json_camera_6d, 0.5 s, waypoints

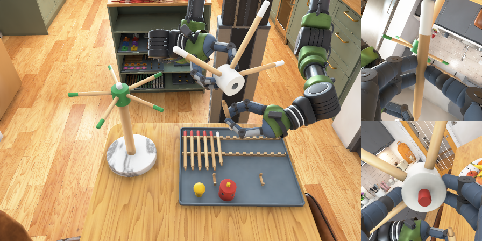R 98 -109 643, 44 66 -61, -78 61 10, 42, tips 0 -28 144, 12 31 147, -12 31 147. L 137 -8 765, -93 -9 36, -24 88 -40, 5, tips 0 11 144, 12 -12 145, -12 -12 145. Base. Camera 1762, 0 -72 -69
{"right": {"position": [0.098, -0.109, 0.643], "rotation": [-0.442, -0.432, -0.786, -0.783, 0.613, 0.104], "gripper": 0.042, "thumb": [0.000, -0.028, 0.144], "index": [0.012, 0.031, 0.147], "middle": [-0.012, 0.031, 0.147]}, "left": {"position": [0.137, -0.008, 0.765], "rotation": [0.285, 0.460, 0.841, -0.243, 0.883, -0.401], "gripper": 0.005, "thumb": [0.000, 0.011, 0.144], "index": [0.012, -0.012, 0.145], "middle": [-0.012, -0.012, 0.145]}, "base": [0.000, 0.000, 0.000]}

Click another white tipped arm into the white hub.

{"right": {"position": [0.098, -0.109, 0.643], "rotation": [-0.443, -0.432, -0.786, -0.783, 0.613, 0.104], "gripper": 0.027, "thumb": [0.000, 0.002, 0.132], "index": [0.012, 0.004, 0.138], "middle": [-0.012, 0.004, 0.138]}, "left": {"position": [0.133, -0.021, 0.733], "rotation": [0.179, 0.575, 0.798, -0.254, 0.811, -0.527], "gripper": 0.000, "thumb": [0.000, -0.014, 0.130], "index": [0.012, 0.010, 0.134], "middle": [-0.012, 0.010, 0.134]}, "base": [0.000, 0.000, 0.000]}
